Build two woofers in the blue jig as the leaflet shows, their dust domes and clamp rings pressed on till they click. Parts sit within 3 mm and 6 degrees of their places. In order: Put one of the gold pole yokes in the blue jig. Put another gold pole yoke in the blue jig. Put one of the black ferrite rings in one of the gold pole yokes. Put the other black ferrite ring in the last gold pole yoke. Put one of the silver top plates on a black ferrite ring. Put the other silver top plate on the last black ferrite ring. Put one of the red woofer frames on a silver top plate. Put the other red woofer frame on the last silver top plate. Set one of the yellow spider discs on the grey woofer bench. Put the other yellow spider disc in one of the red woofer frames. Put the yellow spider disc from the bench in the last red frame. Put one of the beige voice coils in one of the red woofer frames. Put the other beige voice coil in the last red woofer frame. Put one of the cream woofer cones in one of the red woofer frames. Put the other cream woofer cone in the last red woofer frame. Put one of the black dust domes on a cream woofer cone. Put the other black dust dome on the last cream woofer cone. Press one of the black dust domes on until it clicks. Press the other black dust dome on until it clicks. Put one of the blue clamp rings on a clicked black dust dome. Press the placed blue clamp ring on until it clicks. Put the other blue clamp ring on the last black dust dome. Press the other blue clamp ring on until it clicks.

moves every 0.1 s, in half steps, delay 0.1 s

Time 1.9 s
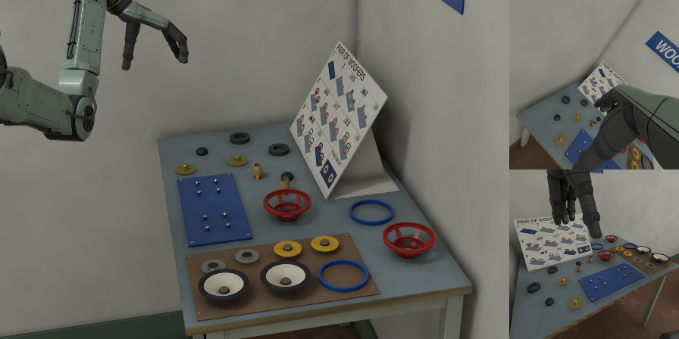C528 R430664715500600500593500538115t519487648i527625649m505626650r484626645e392668641

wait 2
Ri501500500m501500500r500488501
Ri502500500m502500500r500451492
Ri503500500m502500500r502430465
Rm502500500r503441438
Rr503473445
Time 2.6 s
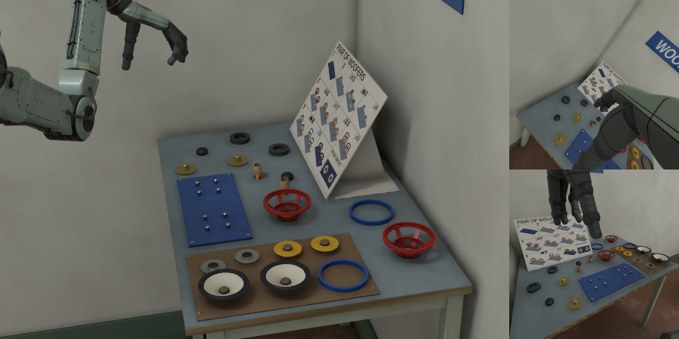C528 R431664715500600500593500538115t519487647i530625649m507626650r486553610e392668641

hold
Rr500500491
Ri500499500
R503514502500496500500t500504501i500494501m500496500
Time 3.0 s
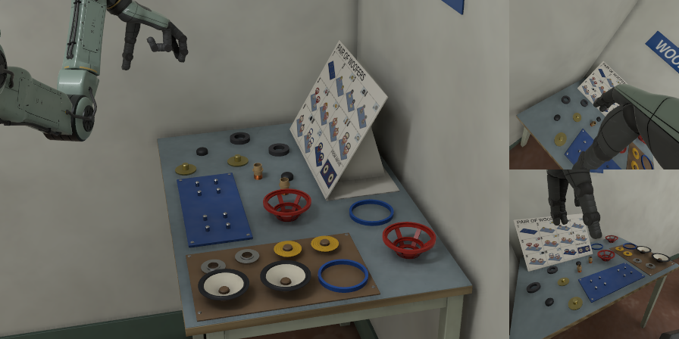C528 R431664715500600500593500538115t519487647i530625649m508626650r486548580e392668641

R508538505500488500500t500507501i500491501m500493500
R515566507500480500500t500510501i500489500m500490500
R518586509500472500500t500510500i500490500m500490500
R521596508500468500500t500510500i500490500m500489500
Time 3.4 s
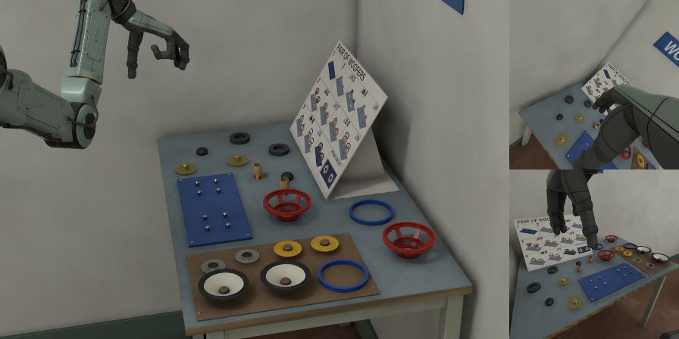C528 R433677717500600499586500551097t520498649i530611650m508615650r487548580e394675634

R521598508502468501500t500510500i500490500m500489500
R520598510502468501500t500511500i500489500m500489500
R520598513502468501500t500511500i500489500m500489500
R521600511503470499500t500511500i500489500m500489500
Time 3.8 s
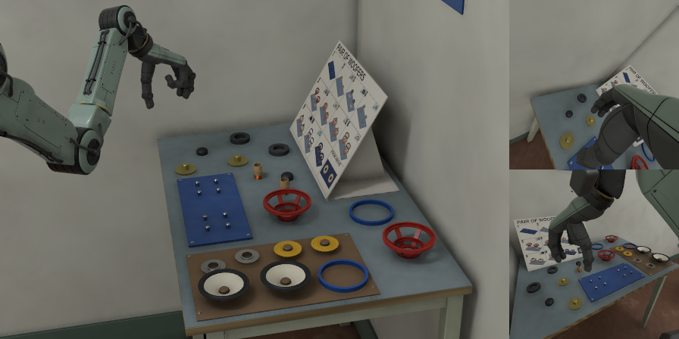C528 R438699719500600499571501570070t520511649i530598650m508601650r487548580e396684624

R521600511503470499500t500510500i500489500m500489500
R520598510502468501500t500510500i500489500m500489500
R520596510502468501500t500509500i500489500m500489500
R516582508503476499500t500509500i500495500m500490500
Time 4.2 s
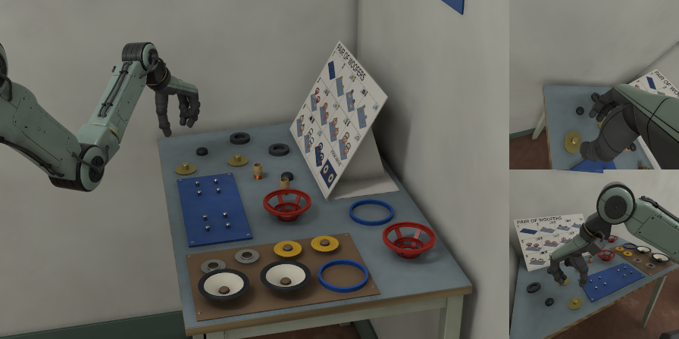C528 R442720722500600499552501585043t520523649i530584650m508587650r487548580e399688618

R511562505503486499500t500509500i500496500m500495500
R503542502t500503500m500497500
R500524500t500504500
R501512498500498500500t500506499i500496499m500495499r500500499
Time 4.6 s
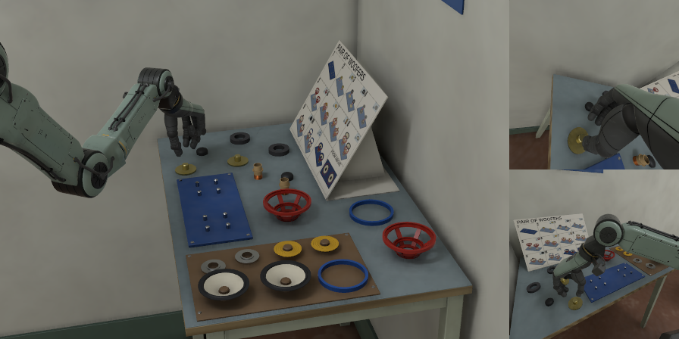C528 R443730722500600500547500588032t520530649i530580650m508581650r487548580e400689616

Rt500501500i501500500m500499500r500501500
Rt499500500r500500501
Rt500499500i500502500r500500501
hold
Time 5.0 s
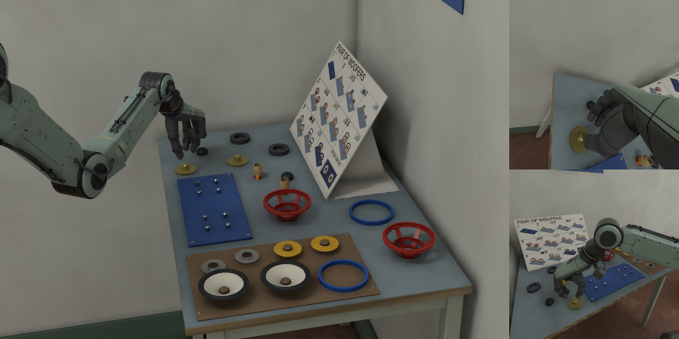C528 R444731722500600500546500589028t519533649i531580650m508580650r487548580e400689616

hold
hold
R498514496
R496530491
R496538491
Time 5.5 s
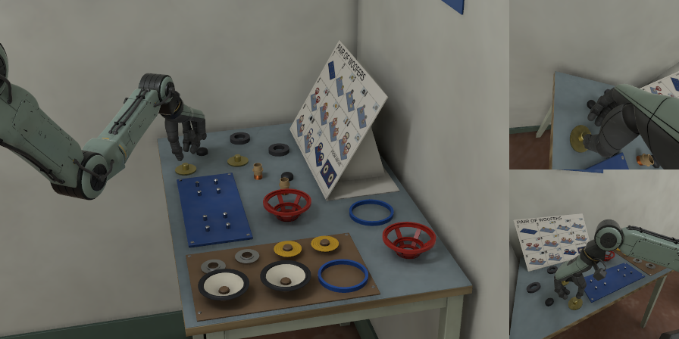C528 R443735721500600500546501589028t520533648i531580650m508580650r487548580e399690615

R499538494
R499536497501502498500
R500532500
R500524500500500500500
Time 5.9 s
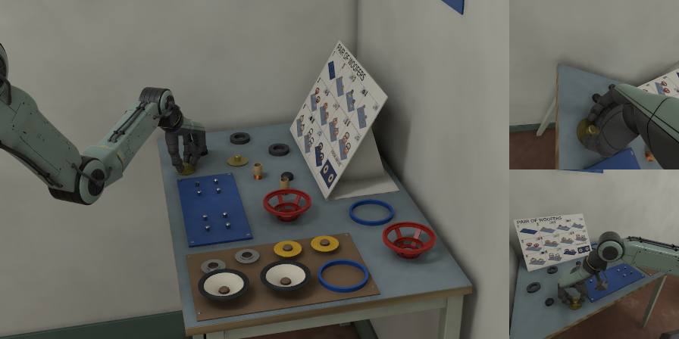C528 R443741721500600500547500588029t519532648i530580650m508580650r487548580e399691614

R499526497
R501528498
Rt500500501
hold
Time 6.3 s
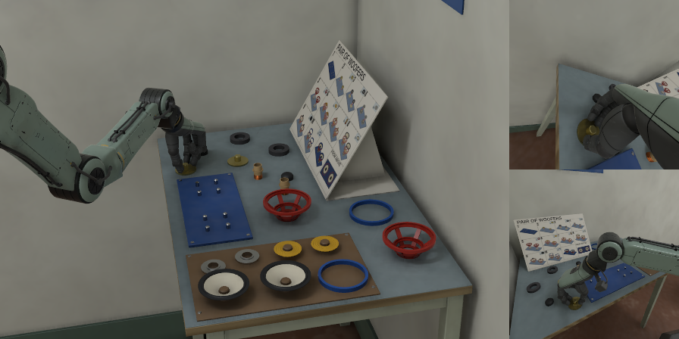C528 R443741721500600500547500588029t519532649i530580650m508579650r487548580e399691614

hold
Rm501501500
Rt501501500
hold
Rm500501500
Rt500502500m500499500
R498520496t500505500i500496500m499496500
R498514496
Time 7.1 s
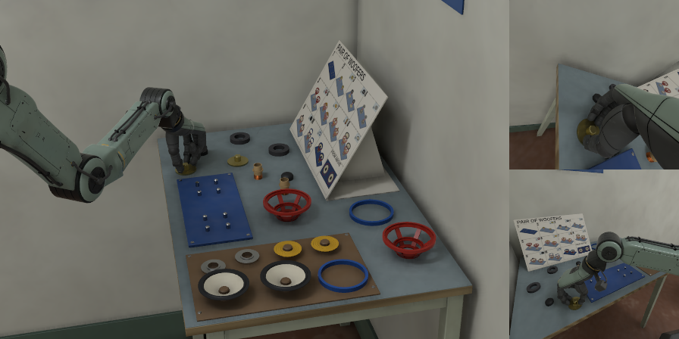C528 R443741721499600500547501588028t519532649i531580650m508579650r487548580e399691614

R499506497t500505500m500495500
R501500498t500505500i500496500m500496500
Rt500505500i500496500m500496500
R500500500t500505500i500496500m500495500
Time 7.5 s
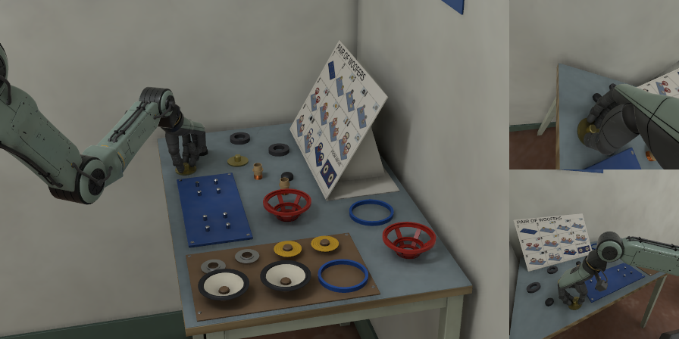C528 R443741721500600499547501588018t519537649i531574650m508573650r487548580e399691614

Rt500505500i500496500m500496500
R500500500t500506500i500496500m500495500
Rt500501500i500496500m500501500
Ri500496500
